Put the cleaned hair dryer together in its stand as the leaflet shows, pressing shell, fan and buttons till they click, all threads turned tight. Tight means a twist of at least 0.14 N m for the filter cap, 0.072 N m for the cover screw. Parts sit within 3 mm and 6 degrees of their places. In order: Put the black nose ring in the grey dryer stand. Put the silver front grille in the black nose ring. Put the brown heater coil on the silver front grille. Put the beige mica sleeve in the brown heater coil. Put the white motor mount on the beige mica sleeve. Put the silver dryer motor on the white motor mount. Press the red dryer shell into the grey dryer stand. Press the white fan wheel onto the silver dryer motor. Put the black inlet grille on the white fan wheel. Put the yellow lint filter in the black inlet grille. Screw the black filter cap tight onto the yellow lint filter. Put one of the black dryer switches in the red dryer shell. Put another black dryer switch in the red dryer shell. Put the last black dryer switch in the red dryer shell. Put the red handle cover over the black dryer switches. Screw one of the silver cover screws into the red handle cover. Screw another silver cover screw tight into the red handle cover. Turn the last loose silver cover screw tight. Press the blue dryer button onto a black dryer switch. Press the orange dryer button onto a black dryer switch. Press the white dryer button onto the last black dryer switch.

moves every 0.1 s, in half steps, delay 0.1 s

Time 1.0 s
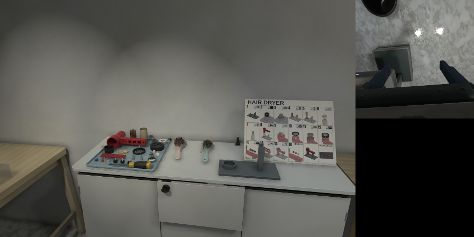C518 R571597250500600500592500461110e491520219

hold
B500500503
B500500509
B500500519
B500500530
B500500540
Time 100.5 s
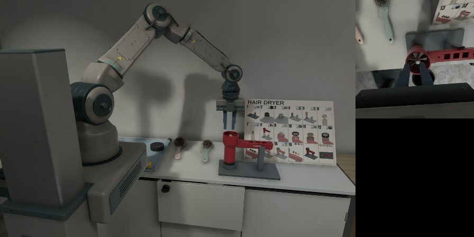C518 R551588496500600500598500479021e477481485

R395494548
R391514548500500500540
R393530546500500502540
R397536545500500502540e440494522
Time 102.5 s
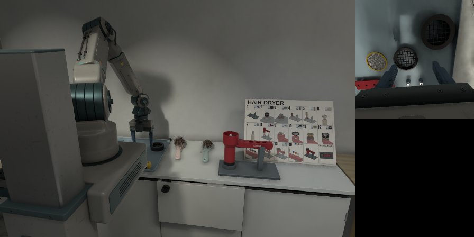C518 R453627539500600500598500479078e422493506

R479510511
hold
R498500500
hold
R500500500
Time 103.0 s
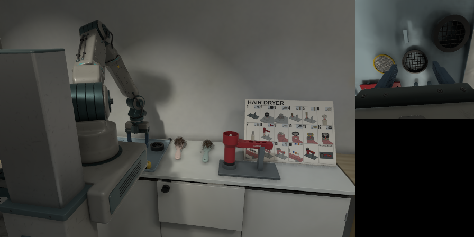C518 R450629541500600500598500479078e420494506

R502508500
R502524500e495520511
R500534500e500528514
R498532500e504524514
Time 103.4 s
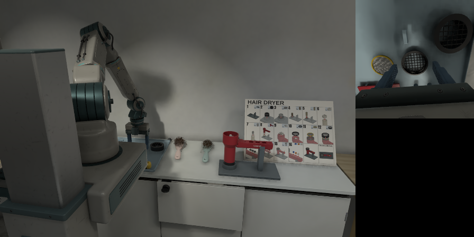C518 R450633541500600500598500479078e420497508

R500522500e507514509
R502510500e503508506
Re502504502
R500500500
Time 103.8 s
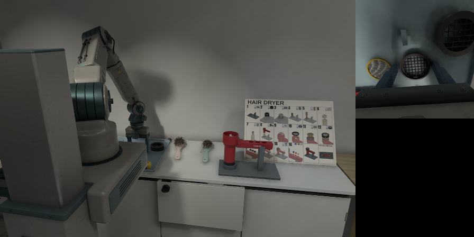C518 R450636541500600500598500480078e421499510

R500500500500500500483
hold
hold
hold
R500500500500500500493
R500500500500500500504
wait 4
R500486498
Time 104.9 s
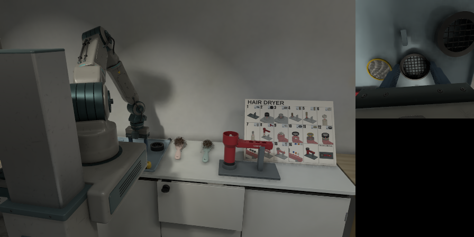C518 R450636541500600500598500480065e421499510

R504470498
R519454492
R540448483
R565444472
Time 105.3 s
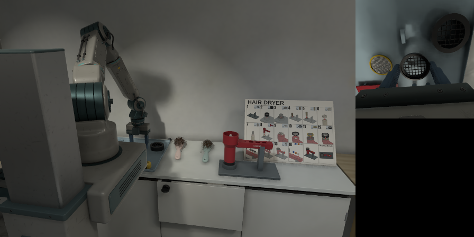C518 R454628539500600500598500480065e422493506

R582444463
R592446460
R596450460
R595452458
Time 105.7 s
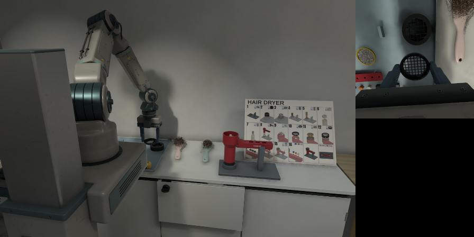C518 R471617532500600500598500479065e433484501

R595454458e546472478
R597454457
R596456460
R597458457
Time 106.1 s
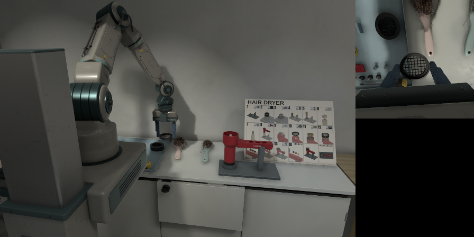C518 R491607523499600500598501480065e444479497

R599460457
R599460455
R601460457e548494480
R601462457e546498482
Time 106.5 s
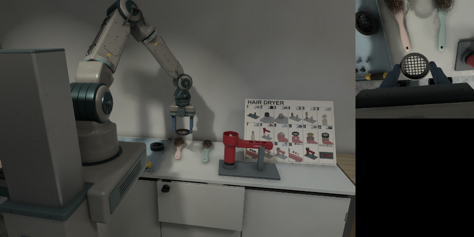C518 R511599514499600500598501479065e455476492

R599466457e550502483
R601466457e554504481
R601468455e556508481
R601470455e558512482
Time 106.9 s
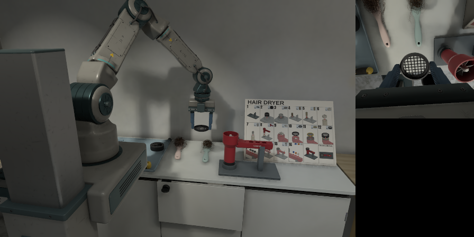C518 R531592505499600500598501479065e466477488

R599474457e558514482
R594480460500500498500e557518485
R580486464e551520485
R561494472e539518489
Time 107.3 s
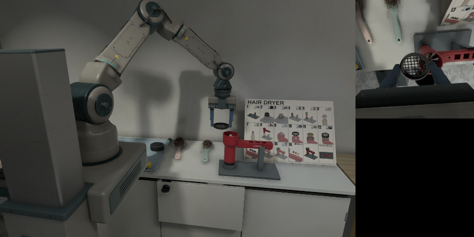C518 R550588497500600500598500480065e477481485

R544500480e531516494
R523502491e518510498
hold
hold
